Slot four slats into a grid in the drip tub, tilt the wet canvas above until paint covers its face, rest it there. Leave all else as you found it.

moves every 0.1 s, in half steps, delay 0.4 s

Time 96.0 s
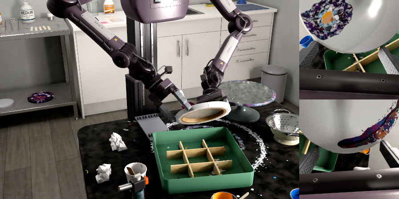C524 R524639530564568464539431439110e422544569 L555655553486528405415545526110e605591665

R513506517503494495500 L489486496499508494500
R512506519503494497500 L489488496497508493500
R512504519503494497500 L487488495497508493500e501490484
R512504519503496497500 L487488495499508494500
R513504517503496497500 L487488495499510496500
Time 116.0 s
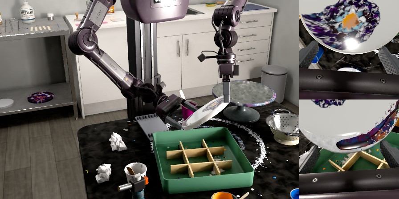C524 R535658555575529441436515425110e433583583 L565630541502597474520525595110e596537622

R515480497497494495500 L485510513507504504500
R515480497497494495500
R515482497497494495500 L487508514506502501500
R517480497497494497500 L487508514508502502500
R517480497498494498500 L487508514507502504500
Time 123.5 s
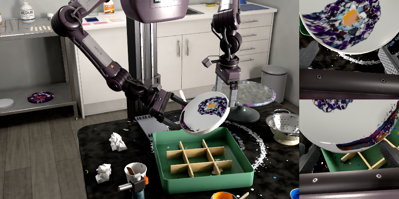C524 R529655557586549487466537414110e422562575 L565633548497600506480494598110e578540614

R518482500497492495500 L481506514505498507500
R518480500
R518480502497492493500 L481508514503500507500
R518480502497492493500 L483506515503500507500
R518480500497492493500 L483506515503500507500
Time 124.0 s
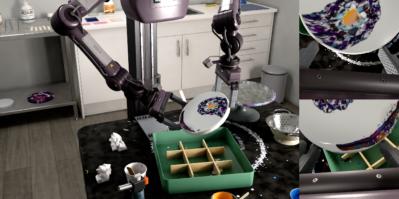C524 R529654556586550491469538413110e422560574 L565633549496600507477492597110e579539615

R518482500497492495500 L483506515503498507500
R518482500497492495500
R518482502499492494500 L481506512503500507500
R518482502499492494500 L481508514502500509500
R518482502497492495500 L481508514502498509500
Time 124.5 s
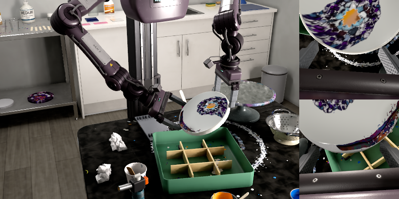C524 R528654556586550494471539412110e422560574 L565634550494600508474491596110e579540615

R518480500 L483506513503498507500
R520480500497492493500 L483506513
R518482502 L481506514503500507500
R518482502497492495500 L481506514503498507500
R518480502497492495500 L483506515503498507500
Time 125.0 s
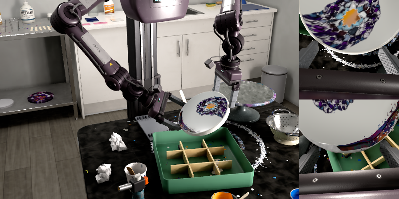C524 R527654556585552498474540412110e422559573 L565634551492599509470489595110e580540615

R520480502497492493500 L483506513503498507500e486504497
R520482502499492494500 L483508513e487502495
R520482502 L481506512503500507500e484508497
R520480502497492493500 L481506512503498507500e486508497
R518482502497492495500 L481506512503498507500e488508499
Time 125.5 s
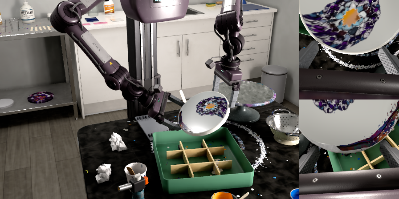C524 R527654555585553501476540411110e422558573 L565634551491599509467488594110e581541615

R520480502497492495500 Le488510499
R520482502497492493500 L481506512500500508500
R520480502497492493500 L481504512502498509500
R520482502497492493500 L481506512503498507500
R520482502497492493500 L481506512503500507500
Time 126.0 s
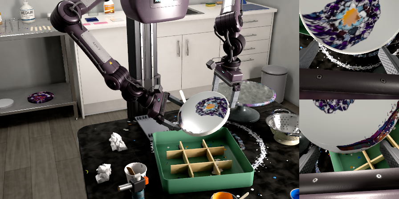C524 R526654555584554505479541411110e422557572 L564635552490599510464487592110e581540615

R520482504499492494500 L481506512503500507500
R520482504 L481506512500500508500
R520482502497492493500 L481506512500498508500
R520482502497492495500 L481506512
R520482502497492495500 L481506510503500507500
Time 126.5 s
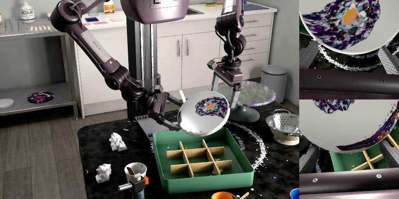C524 R526654555583555508481541411110e422557572 L564635553488599511461485591110e582540616

R520482504 L481506512503500507500
R520482504499492494500 L479504512503500507500
R520482504 L479504512501500506500
R520482504497492493500 L479506510500500508500
L481506510502498509500
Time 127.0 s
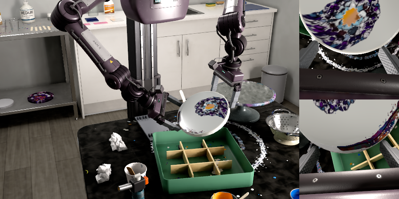C524 R526653554582556511484541410110e423556571 L564635553486598511459484590110e584541616

R520482504499492494500 L481504510
L479506510501500506500
R520482502497492493500 L479506510501500506500
R520482502497492493500 L481504510501500506500
R522482505497492493500 L481504510500500508500
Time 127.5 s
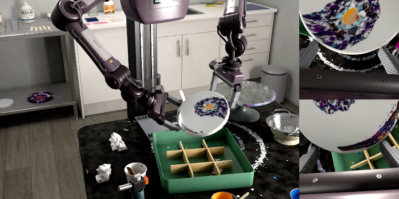C524 R525653554581556513485542410110e423555571 L564635554484598511456483588110e585541616

L481506512500500508500
R521482507499492494500 L479506512501500506500
R520482504 L479504510503500507500
R520482504497494493500 L480504508
L480504508501502506500
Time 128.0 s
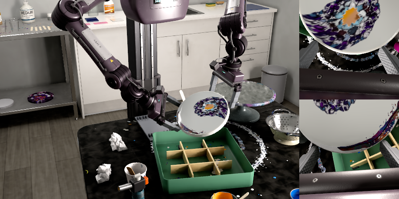C524 R525653553580557516488542410110e424555570 L563636554483598511454482587110e586541617

hold
L482504508
R523482505
R522482505499492494500e521498490 L481506510500500508500
R520482502499490494500 L479506512500498508500
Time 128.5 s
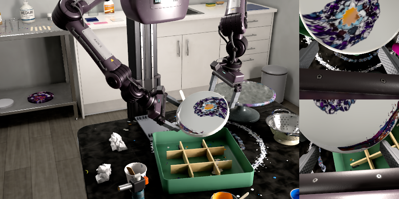C524 R524653553579558518489543410110e425554570 L563636555482598512453481586110e586542617

R522482503499490494500 L479506510500498508500
R522484505499492496500 L478506510500498508500
R520482504497492495500 L478504510500498508500
R522482505497492493500 L478504510
R522482505 L478504510500500508500
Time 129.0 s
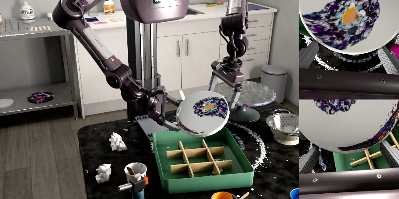C524 R524653553579558520491543410110e426553569 L563636555481598511451481585110e587542618

R522482505499494494500 L478506508500500508500
R522482505499492494500 L478506508500500508500
L480504508501500506500
R523482507499494494500 L480504508501500506500
R521482507499494494500 L478504508500500508500
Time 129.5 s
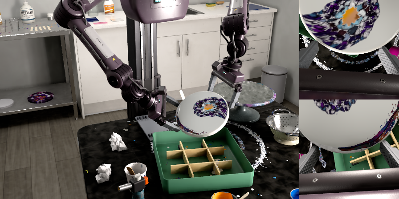C524 R523653552577560523493544410110e427553568 L563637556479597511448480583110e589542618

R521482507499494494500 L478504508500500508500
R523484507499492494500 L478504508500500508500
R523484505 L478504508
R523482507497494493500 L478504508500500508500
R521482507497494493500 L478504508500500508500
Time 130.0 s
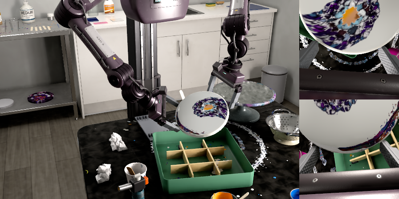C524 R523653552575561525494544410110e428552568 L563637556478597511447478582110e589543619

R521484507499492494500 L478506510498500508500
R522490505497490495500 L478514510498498510500
R520496502492490498500 L478524510493496513500
R520510500484492501500 L478542508486498516500
R520524500477494503500 L478562506478500518500
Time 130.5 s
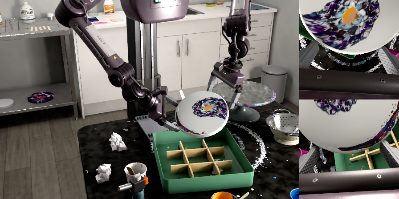C524 R523652551574562527496544410110e428551567 L562637557476596511445477580110e590544619

R518536500474494507500 L477574503473502521500
R518540500472494506500 L475580501469504520500
R519544498470494506500 L474582497469504520500
R518542500470494506500 L474578497469504520500
R520532502476494505500 L474564497474504517500
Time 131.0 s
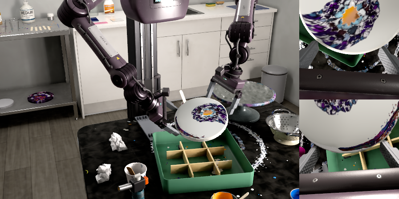C524 R522658550569569523496535406110e431551566 L562646558470595501443481580110e599550625

R521522507483494503500 L474546497481504514500
R521514507486494499500 L474530497485504513500
R521508509490494498500 L474520498487504512500
R523504509492494498500 L474514497490504508500
R523502509495494497500 L476512497490506508500
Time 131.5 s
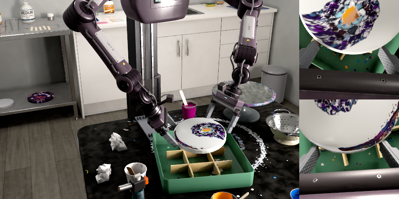C524 R521671547559581505494510401110e436555565 L562667557459588478445495583110e605566636

R522500511497494495500 L474506498
hold
L476494499
hold
hold
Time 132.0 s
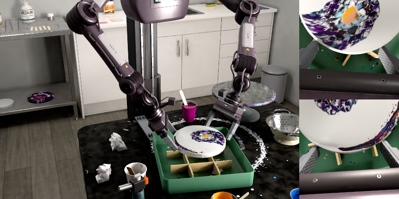C524 R520676546556583497494501400110e438557565 L561675556455584470445500583110e604571639

R524488511498494489500 L476484499496504501500
R527484510495494485500 L478474497493506494500
R529478508492494478500 L480460496490506490500e511478494
R531472509490492471500 L480452498489506483500e517470497
R535468508489492467500 L480442496486506479500e519468498
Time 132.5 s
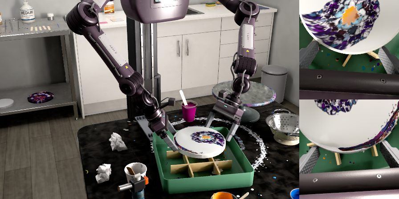C524 R520676546556583497494500400110e438558565 L561675556455584469445501583110e604572639

R537466508487492465500 L482438496485506474500e515466495
R540464506486494462500 L482436496485506474500
R540462506486492462500 L482438496487506475500
R542460505486492462500 L482440496487506475500
R542460505484492462500 L482442498485506472500
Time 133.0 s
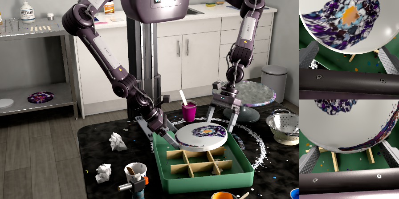C524 R522673545568572491494493400110e433560568 L563666556470588462446517582110e610565641

R544458505484492462500 L482444500485506472500
R544456505486492462500 L482446500487506473500e487474475
R540460506486492468500 L480456500490506479500e483478474
R535466509489492475500 L480468500493506486500
R532470511490492479500 L482478500496506491500
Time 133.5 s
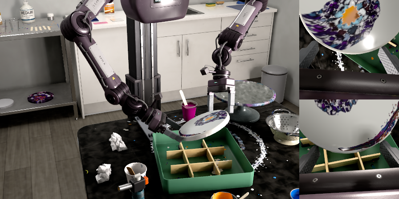C524 R526666543586548482490482402110e431567572 L564649555496587451455542579110e614556640

R532474513493492484500 L482486500497506493500
R530478513494490489500 L482492500498506498500
R528478512494490491500 L482494500500506500500
R526478514494492491500
R526480514 L482500500502506502500
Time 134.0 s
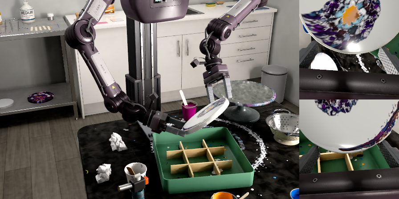C524 R530660541594526478485476404110e433575576 L563638555513581443466558574110e612551636

L484502501502506502500
L484502501
L484502501502506502500
hold
R523482515495490495500
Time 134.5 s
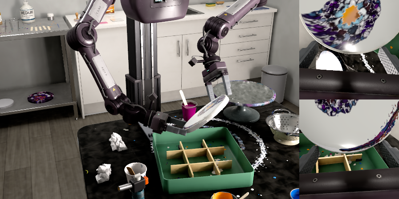C524 R531659541595522478484475405110e434577577 L563636555517580442468560573110e612550635

hold
R525484516495492495500
hold
hold
R524482513 L482504500
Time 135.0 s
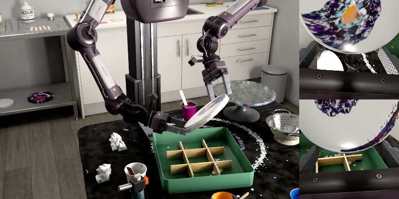C524 R531659540595521478484475405110e434577577 L563635555517579442469561573110e611550635

hold
hold
hold
hold
hold
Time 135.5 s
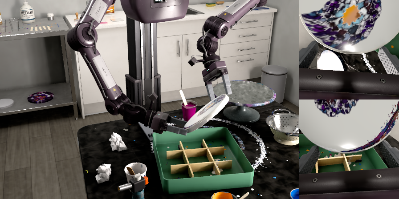C524 R531659541595521478483475405110e434578578 L563635555517579442469561573110e611550635

hold
hold
hold
hold
hold
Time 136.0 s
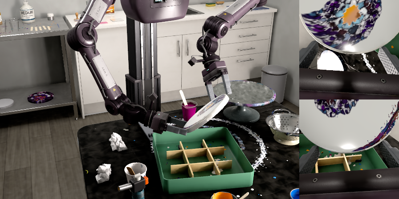C524 R531659540595521478483475405110e434578578 L563635555517579442469561573110e611550635

hold
hold
hold
hold
hold
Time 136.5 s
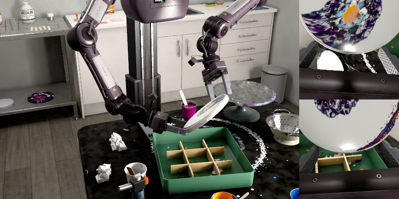C524 R531659540595521478483475405110e434578578 L563635555517579442469561573110e611550635

hold
hold
hold
hold
hold
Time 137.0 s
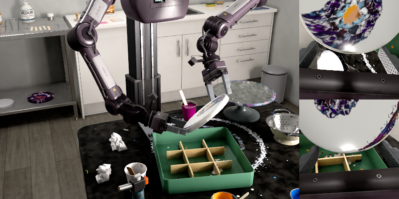C524 R531659540595521478483475405110e434578578 L563635555517579442469561573110e611550635

hold
hold
hold
hold
hold
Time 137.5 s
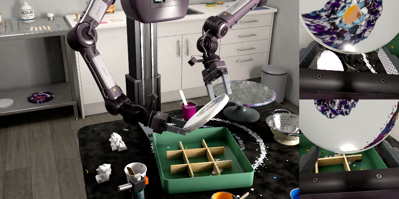C524 R531659540595521478483475405110e434578578 L563635555517579442469561573110e611550635

hold
hold
hold
hold
hold
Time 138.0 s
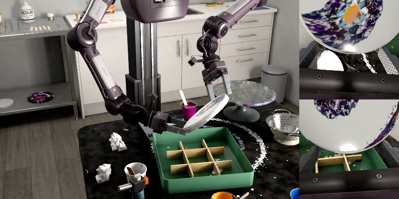C524 R531659540595521478483475405110e434578578 L563635555517579442469561573110e611550635

hold
hold
hold
hold
hold
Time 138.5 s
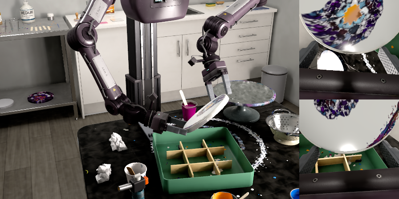C524 R531659540595521478483475405110e434578578 L563635555517579442469561573110e611550635

hold
hold
hold
hold
hold
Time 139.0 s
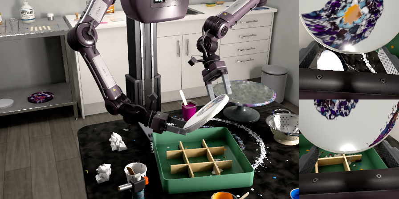C524 R531659540595521478483475405110e434578578 L563635555517579442469561573110e611550635

hold
hold
hold
R523484515 L483504503
hold
